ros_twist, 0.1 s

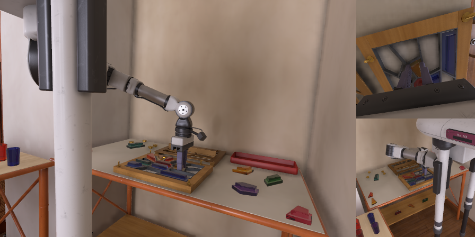R 625 -185 36, 0 0 -100, -99 17 0, 23. Base. Camera -113 -375 297, 96 28 -10, 29 -96 6

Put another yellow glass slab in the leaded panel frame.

twist: {linear: {x: 0.000, y: 0.000, z: 0.000}, angular: {x: 0.00, y: 0.00, z: 0.00}}
gripper: {position: 0.034}
cmd_vel: {linear: {x: 0.000, y: 0.000}, angular: {z: 0.00}}
